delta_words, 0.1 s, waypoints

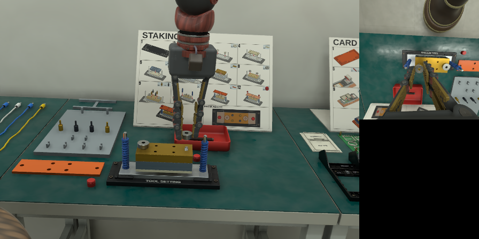R 30 317 708, -1 100 0, -100 -1 -8, 23. Camera 1246, 2 39 92, 100 -4 0

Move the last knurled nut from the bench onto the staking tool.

R right 1 down 19 tipaway 0 close 7
